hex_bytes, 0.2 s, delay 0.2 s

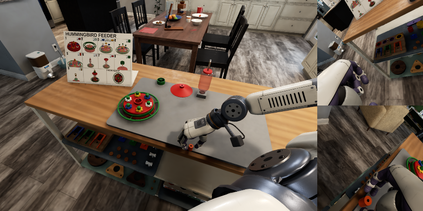R 125 506 306, 0 100 0, -100 0 4, 28, tips 15 25 125, 24 68 126, 7 68 125, -10 40 66, -22 39 59. L -503 471 69, -1 100 9, 14 9 -99, 23, tips 17 -20 106, 16 -73 108, 6 -44 74, -10 -40 66, -21 -39 59. Base. Head -33 44. Camera 547, 0 69 72, 100 0 0

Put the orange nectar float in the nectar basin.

800800800800800800D177FF84C8007FE7AC7FF8007CC800800800800800800800800800800800800800C1E800800800800800800800800800800800800800800800800800800800800
